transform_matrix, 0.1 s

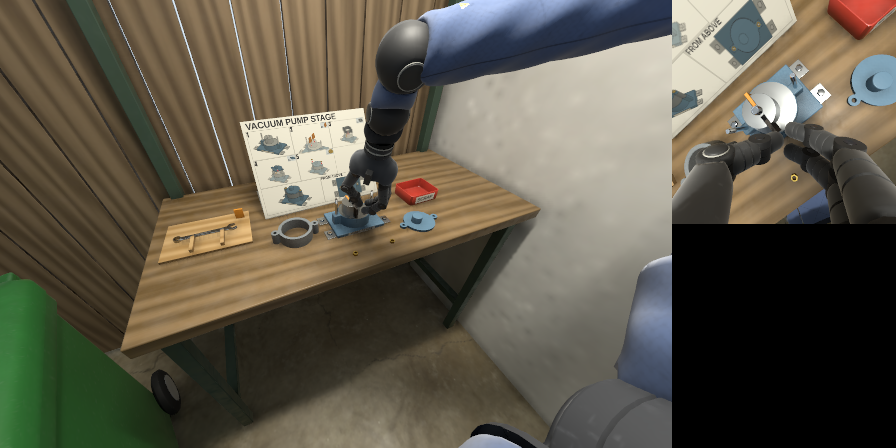R 647 -216 105, 30 1 -96, -54 -83 -18, 0, tips 0 -12 173, 15 10 175, -15 11 175. Base. Head -13 39. Camera 138 -24 473, 76 -17 -63, -22 -98 0
matrix: 0.791 -0.535 0.296 0.647 -0.564 -0.826 0.014 -0.216 0.237 -0.178 -0.955 0.105; gripper: 0.000; thumb: 0.000 -0.012 0.173; index: 0.015 0.010 0.175; middle: -0.015 0.011 0.175
base: 0.000 0.000 0.000
head: -0.223 0.680

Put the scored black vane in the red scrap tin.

matrix: 0.788 -0.534 0.307 0.648 -0.558 -0.830 -0.009 -0.211 0.259 -0.164 -0.952 0.107; gripper: 0.016; thumb: 0.000 -0.020 0.177; index: 0.015 0.019 0.179; middle: -0.015 0.019 0.179
